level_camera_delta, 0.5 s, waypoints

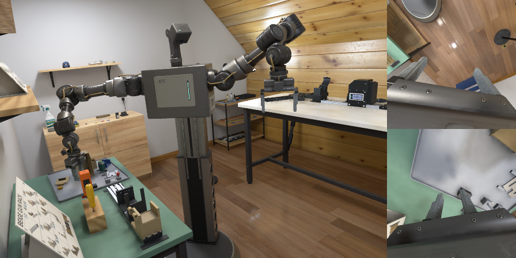R -677 581 1333, 0 100 0, 25 0 97, 40. L 323 245 1065, 0 100 0, 97 0 -25, 110. Base. Camera 1527, -2 27 96, 100 9 0

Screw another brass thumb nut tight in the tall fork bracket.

R351534554500466500500 L501501499 B500500500
